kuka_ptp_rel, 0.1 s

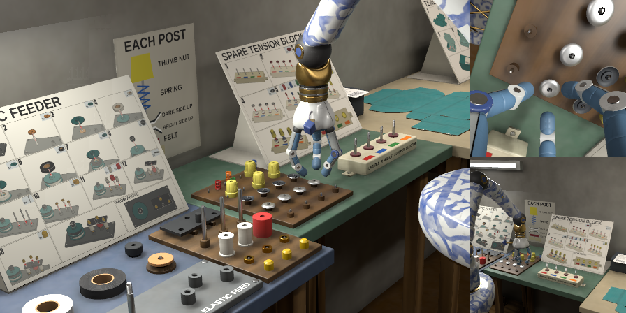R joints -8 36 -26 110 24 40 -18, 485 -96 53, -1 0 -100, 97 -26 -1, 36, tips 0 -26 147, 23 13 147, -23 13 147. Torso joints 520. Base. Camera -34 1266 582, 44 -84 -32, -89 -45 -4

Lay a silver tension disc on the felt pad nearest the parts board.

PTP_REL {A1 0.26, A2 0.40, A3 0.20, A4 -0.19, A5 0.17, A6 -0.20, A7 -0.18}
